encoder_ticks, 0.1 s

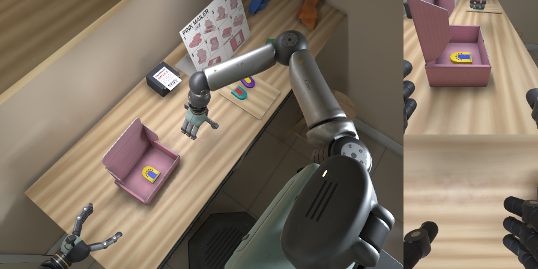R joints 97 38 -116 101 -68 1 56, 521 -214 946, 1 1 -100, -11 99 0, 70, tips 0 -45 145, 23 43 147, 0 43 147, -23 43 147. L joints 63 68 -93 80 -31 62 120, 506 290 974, 6 -94 -34, -100 -6 -1, 120, tips 0 70 145, 23 -68 147, 0 -68 147, -23 -68 147. Torso joints 826. Base. Camera 214 185 1999, 23 -33 -91, -75 -66 5
3151,2484,733,3197,1280,2060,2681,70,0,-45,145,23,43,147,0,43,147,-23,43,147,2761,2821,986,2953,1698,2749,3415,120,0,70,145,23,-68,147,0,-68,147,-23,-68,147,826,0,0,2048

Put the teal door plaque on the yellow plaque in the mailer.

3159,2564,720,3205,1278,2057,2618,70,0,-45,145,23,43,147,0,43,147,-23,44,147,2760,2822,986,2953,1698,2749,3415,120,0,70,145,23,-68,147,0,-68,147,-23,-68,147,825,0,0,2048
